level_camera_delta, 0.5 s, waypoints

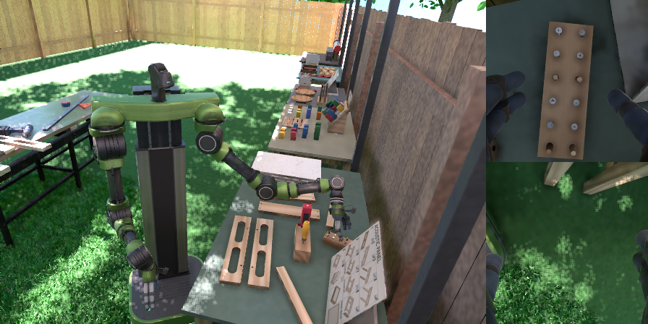R -322 1199 993, 19 94 -29, 1 -29 -96, 126, tips 0 -75 146, 12 74 147, -12 74 147. L 549 997 1239, 37 90 -23, -53 0 -85, 80, tips 0 49 146, 12 -48 147, -12 -48 147. Base. Camera 1867, 3 46 89, 100 -6 0

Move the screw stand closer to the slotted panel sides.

R500500500 L500567498500500501501t500500500i500500500m500500500 B500500500
